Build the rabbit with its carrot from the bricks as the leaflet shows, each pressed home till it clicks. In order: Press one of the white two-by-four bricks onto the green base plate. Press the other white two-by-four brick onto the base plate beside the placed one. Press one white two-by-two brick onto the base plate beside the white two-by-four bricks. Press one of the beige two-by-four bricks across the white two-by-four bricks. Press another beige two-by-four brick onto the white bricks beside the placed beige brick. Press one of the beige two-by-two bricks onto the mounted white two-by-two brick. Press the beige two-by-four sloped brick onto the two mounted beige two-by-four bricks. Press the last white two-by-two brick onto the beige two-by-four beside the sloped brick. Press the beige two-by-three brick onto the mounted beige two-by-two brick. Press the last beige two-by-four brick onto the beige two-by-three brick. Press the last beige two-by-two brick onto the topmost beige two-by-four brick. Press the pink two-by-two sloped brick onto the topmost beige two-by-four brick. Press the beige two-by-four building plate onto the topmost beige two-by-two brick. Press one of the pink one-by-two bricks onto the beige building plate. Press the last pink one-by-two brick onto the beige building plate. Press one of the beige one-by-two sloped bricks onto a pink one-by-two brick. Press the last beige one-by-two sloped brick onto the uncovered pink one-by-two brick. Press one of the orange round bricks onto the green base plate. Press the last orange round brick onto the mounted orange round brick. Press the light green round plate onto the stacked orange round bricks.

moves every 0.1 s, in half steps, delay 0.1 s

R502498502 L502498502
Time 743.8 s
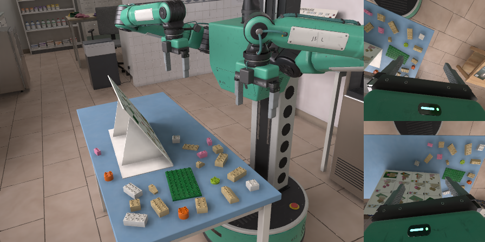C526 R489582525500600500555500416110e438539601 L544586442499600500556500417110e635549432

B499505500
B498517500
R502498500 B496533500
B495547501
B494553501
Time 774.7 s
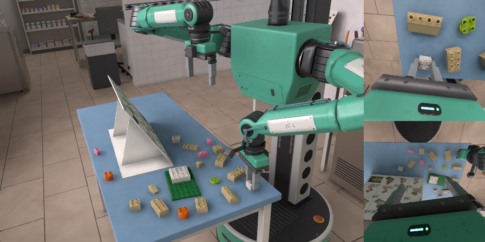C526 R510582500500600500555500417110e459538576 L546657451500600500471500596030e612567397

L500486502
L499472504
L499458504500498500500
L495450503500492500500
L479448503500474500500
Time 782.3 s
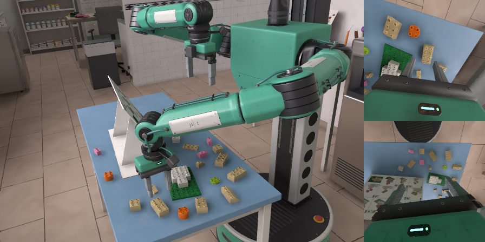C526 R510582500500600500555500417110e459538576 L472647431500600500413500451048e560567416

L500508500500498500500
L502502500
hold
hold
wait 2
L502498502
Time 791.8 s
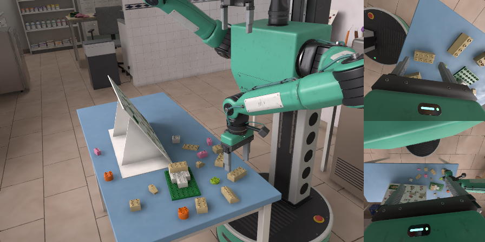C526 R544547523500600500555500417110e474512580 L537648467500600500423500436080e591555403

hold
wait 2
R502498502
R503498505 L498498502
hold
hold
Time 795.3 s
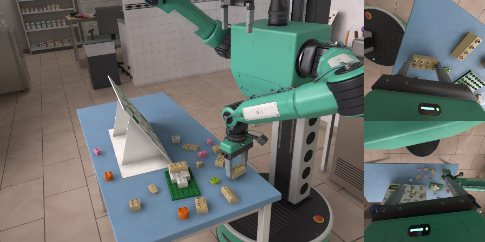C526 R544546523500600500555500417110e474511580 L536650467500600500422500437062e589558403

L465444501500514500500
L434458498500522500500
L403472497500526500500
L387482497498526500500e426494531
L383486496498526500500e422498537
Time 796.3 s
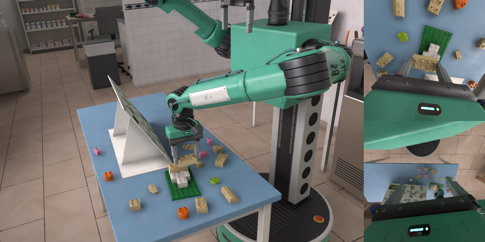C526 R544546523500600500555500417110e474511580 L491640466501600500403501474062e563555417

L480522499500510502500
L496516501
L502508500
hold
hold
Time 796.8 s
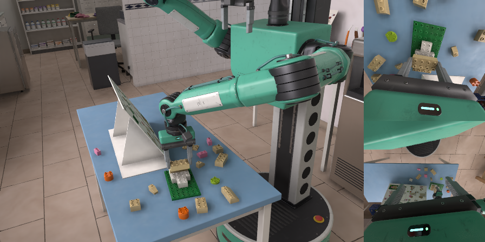C526 R544546523500600500555500417110e474511580 L488643465500600500402500478062e561557418

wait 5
L502498500
hold
hold
hold
L504510501
L504522501
L502526500
L500520502
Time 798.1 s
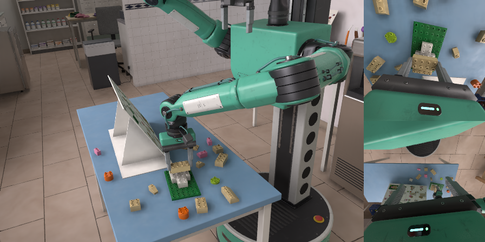C526 R544546523500600500555500417110e474511580 L488647465500600500402500478062e560560417

L501514506
L501508508
L499506506
L499504504
L500502502
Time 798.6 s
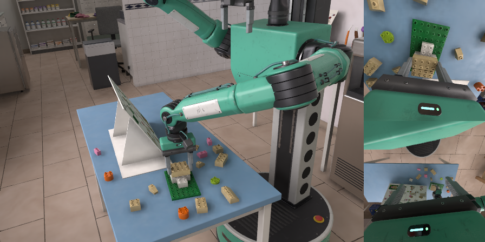C526 R544546523500600500555500417110e474511580 L488650466500600500402500478062e559561418

hold
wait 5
L502508502
L502516502
L502520502
L502524502e491512505
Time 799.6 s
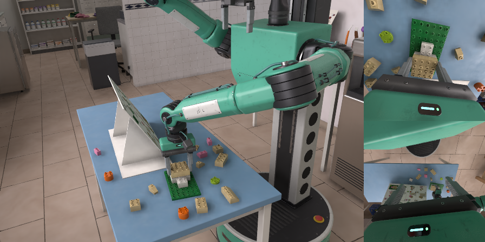C526 R544546524500600500555500417110e474511580 L488650466500600500402500478062e559562418

Le493506505
hold
hold
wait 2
L502508502
L502502502500500500511
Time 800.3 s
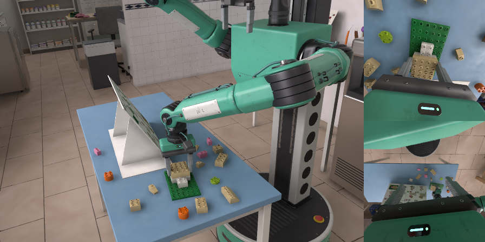C526 R544546524500600500555500417110e474512580 L488651466500600500402500478062e559561418

L502500502
hold
hold
L502492500
L500482500
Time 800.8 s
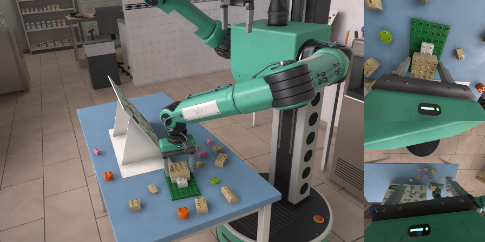C526 R544546524500600500555500417110e474511580 L488651466500600500402500478073e559561418

L500470500
L500454500
L495444495500500500475
L473456476
L448478454e486502510
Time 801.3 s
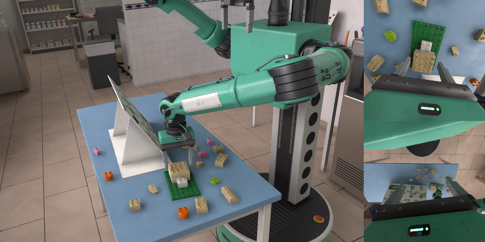C526 R544546523500600500555500417110e474511580 L486641465500600500402500478057e560557418

L431498437500498500500e471518518
L420506427e464526523
L418510425500498500500e459532528
L418510425
L424508430
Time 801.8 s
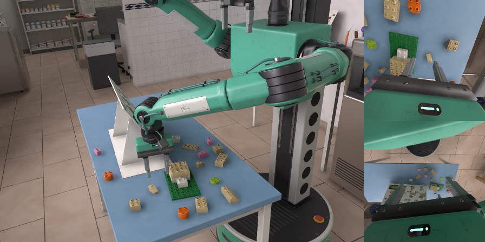C526 R544546523500600500555500417110e474511580 L467641447501600501403501477048e552563424

L435512437498498502500
L452518456
L470526473
L486524488
L497516495
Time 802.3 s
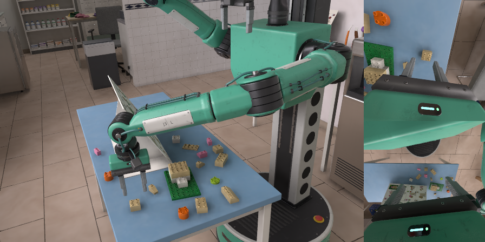C526 R544546523500600500555500417110e474511580 L453646434501600500403501476048e544572431

L502508500
Re498504500 Le495498505
hold
L502496500
hold
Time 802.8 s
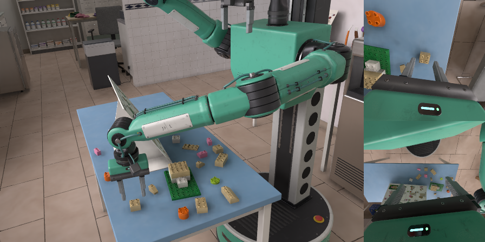C526 R544546524500600500555500417110e474511580 L453648434500600500403500476048e543571432

hold
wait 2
L500512502
L499524504
L501532504
L502532502
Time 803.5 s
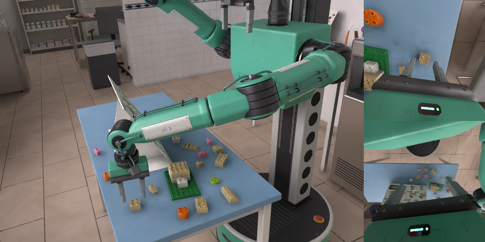C526 R544546523500600500555500417110e474511580 L453652434500600500403500476048e543574432

L502528502
L502518502
hold
L502502500
L502498500500500500460
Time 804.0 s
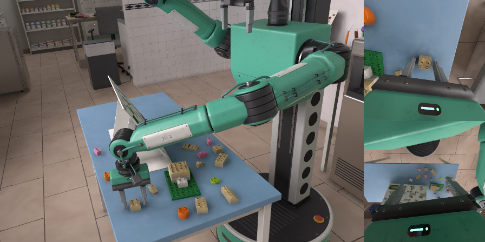C526 R544546524500600500555500417110e474511580 L453657434500600500403500476048e542577433

L502498502500500500460
L502498502500500500460
L502498500500500500469
hold
hold
hold
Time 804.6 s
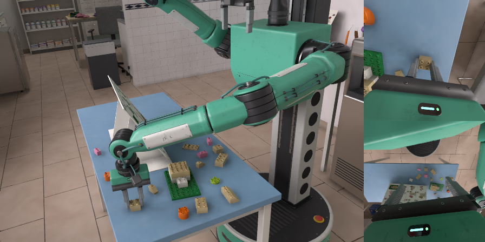C526 R544546523500600500555500417110e474511580 L452657434500600500403500476030e542577433

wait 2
L502484502
L500468500
L500452500
Re496504501 L505444505e503466496
L526444516
L550452530
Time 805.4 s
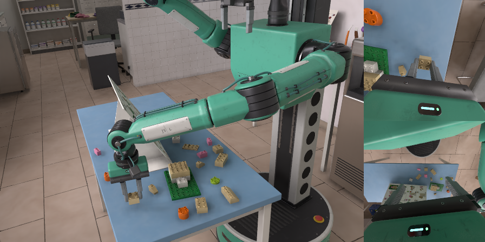C526 R544546524501600500555500417110e474511580 L454646436500600500403500476030e545569430

L574468544500502500500
L589478554e556464452
L596484559e555462458
L596484559502502498500e550466465
L589488554
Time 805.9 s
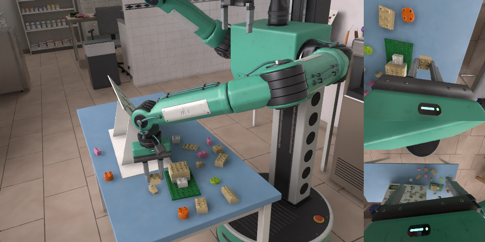C526 R544546523501600500555500417110e474511580 L474640448499600499403499477030e560558418

L578492548
L557504537
L537518524
L518522513
L507516505
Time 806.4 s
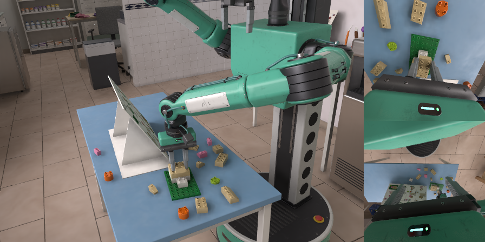C526 R544546523500600500555500417110e474511580 L489642457500600500403500478030e566558414

L502508500
hold
hold
hold
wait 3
L502510502e495500503
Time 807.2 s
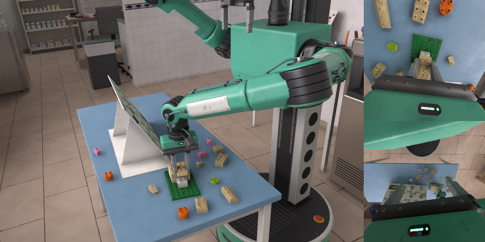C526 R544546523500600500555500417110e474511580 L490643457500600500403500478030e566558414

L502522502
L500524502
L500520502
L501514504
L501510506
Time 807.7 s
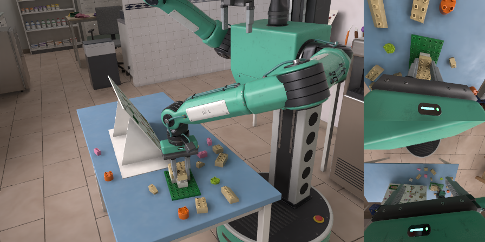C526 R544546523500600500555500417110e474511580 L489649457500600500403500478030e564560415

L501506506
L499506506
hold
hold
hold
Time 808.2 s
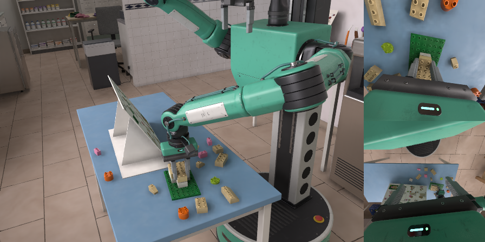C526 R544546523500600500555500417110e474511580 L489650458500600500403500478030e563561415

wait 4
L502506502
L502510502
L502514502
L502514502
L502512502
hold
hold
hold
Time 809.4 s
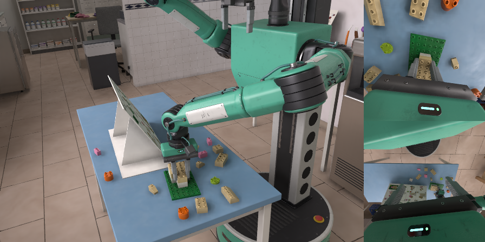C526 R544546523500600500555500417110e474511580 L489651458500600500403500478030e563562415

hold
L502506502
L502500502500500500511
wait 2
L502496502
L502494500
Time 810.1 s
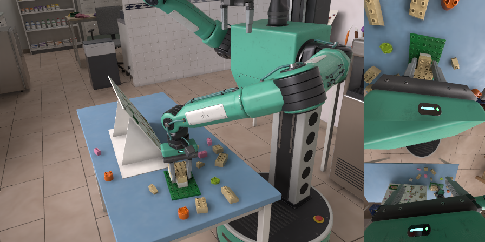C526 R544546523501600500555500417110e474511580 L489651459500600500403500478041e563562415

L500488500
L500478500
L500468500
L502460500500502500500e504478501
L510454498500514500500e510474498
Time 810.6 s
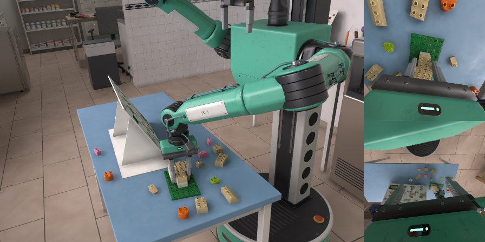C526 R544546523500600500555500417110e474511580 L489646458500600500402500478041e564559415

L521454493500528500539e524474489
L541474484500544500500
L559492475500556500500
L569506470500562500500
L569506470500564500500
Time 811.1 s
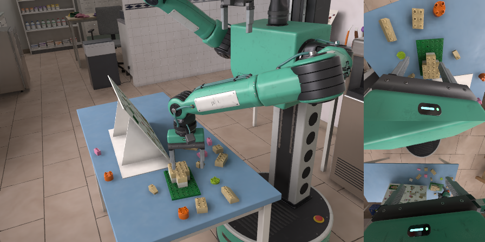C526 R544546523500600500555500417110e474511580 L499640454500600500401500514080e576556408

L569508470500564500500e565502472
L569506472500564498500
L569506472500564498500
L567508472500564500500
L563510473500562500500
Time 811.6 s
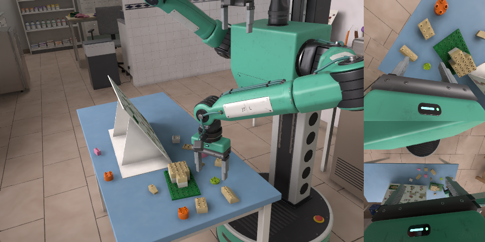C526 R544546523500600500555500417110e474511580 L517642446500600500426500567080e595558401

L554510478500560500500e552506488
L534518487500552498500
L517524495500540498500
L506522501500526500500
L502512502500514500500
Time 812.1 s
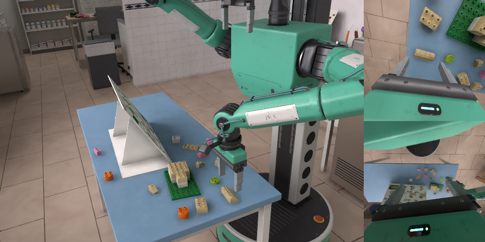C526 R544546523500600500555500417110e474511580 L527648441500600500465500594080e603560399

hold
L500498502
hold
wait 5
L499498504
hold
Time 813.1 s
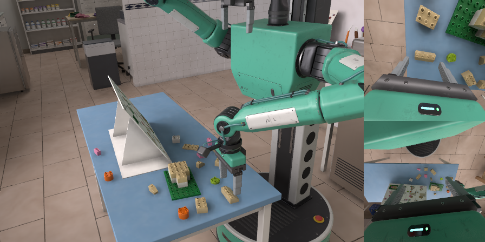C526 R544546523500600500555500417110e474511580 L527648441500600500467500594080e602561399

hold
hold
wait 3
L500512502
L500524502
L500532502500498500500
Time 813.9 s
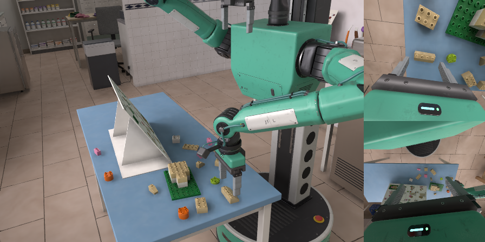C526 R544546523500600500555500417110e474511580 L526651442500600500467500594080e601562399

L500534502
L502528502
L502518502
L500508502
hold
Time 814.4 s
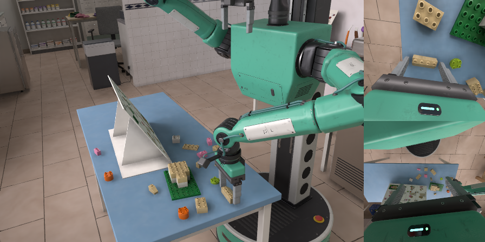C526 R544546523500600500555500417110e474511580 L526658441500600500466500594080e600566399

hold
L502498502500500500460
L502498502500500500460
L502498502500500500460
L500498502500500500490
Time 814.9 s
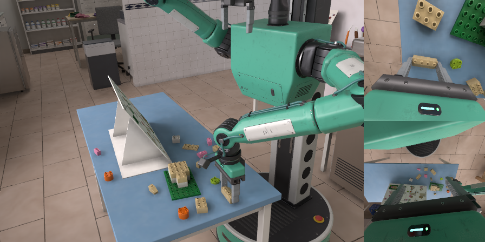C526 R544546523500600500555500417110e474511580 L526658442500600500466500594062e600566399

L500498502500500500490
L500498502500500500490e496496501
Le496496501
hold
hold
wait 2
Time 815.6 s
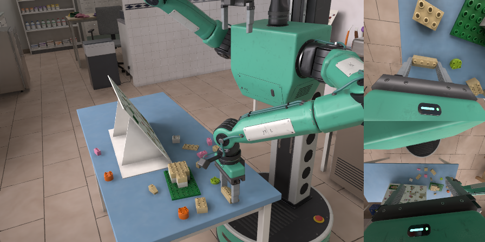C526 R544546523500600500555500417110e474511580 L526658442500600500466500594062e600565399

L500488502
L500474502
L500462502
L499454504500498500500
L491446509500482500500
L477444517500464500500e481472507
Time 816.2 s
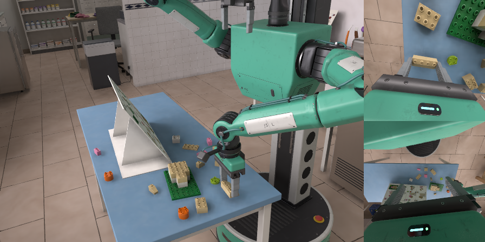C526 R544546523500600500555500417110e474511580 L525648442500600501461500592062e601561399

L457456532498450500500e449472514
L440470545498442500500e426480521
L432480550500440500500e419486526
L430480550500438500500
L432478550500438500500
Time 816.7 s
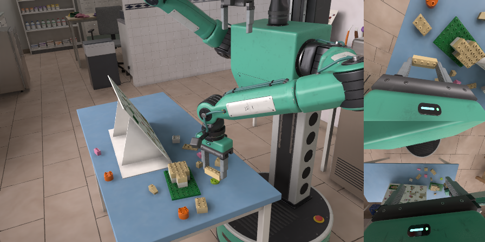C526 R544547523500600500555500417110e474511580 L510640453500600500421500561062e584555405

L433476552498440500500
L432476550498440502500
L432480550500438502500e429488542
L436484547500438500500e435488543
L445492540500440500500e441492542
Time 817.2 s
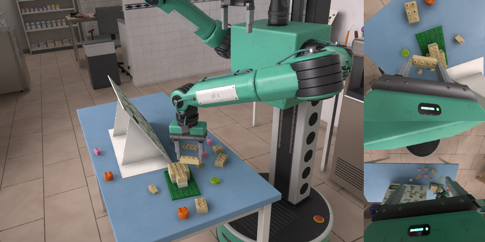C526 R544546523500600500555500417110e474511580 L494635464500600500401500514062e565552416

L463508529500450502500
L479520517500462502500
L493520507500476500500
L500512502500488500500
hold
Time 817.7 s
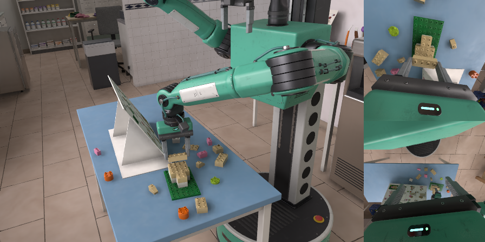C526 R544546523500600500555500417110e474511580 L486638470500600500402500479062e559554420

hold
hold
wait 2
L502500500
hold
hold
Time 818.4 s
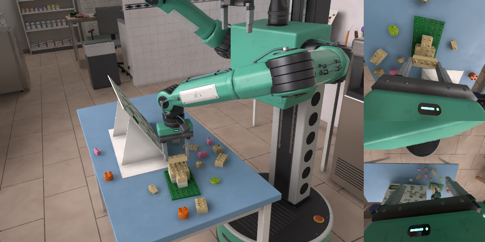C526 R544546523500600500555500417110e474511580 L486639470500600500402500478062e559554420

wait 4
L504510499
L505522497500498500500
L504526499
L502522502
L501518506
